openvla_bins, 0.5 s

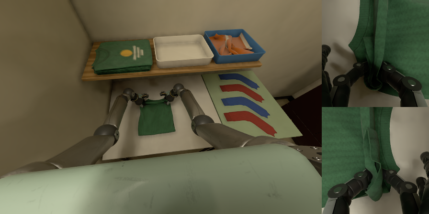R 37 -53 980, -37 31 87, -11 -95 29, 0, tips 0 -11 146, 23 78 145, 0 7 147, -23 77 145. L -144 -32 970, 31 25 92, 10 95 -29, 0, tips 0 9 146, 23 -78 145, 0 -9 148, -23 -87 142. Base. Head -6 59. Camera 1603, 0 -52 -86

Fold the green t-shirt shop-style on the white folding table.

128 124 129 128 128 128 107 128 77 146 128 148 115 128 190 159 128 148 116 127 124 129 128 128 128 109 128 180 146 128 111 117 128 66 159 128 120 122 128 128 128 128 128
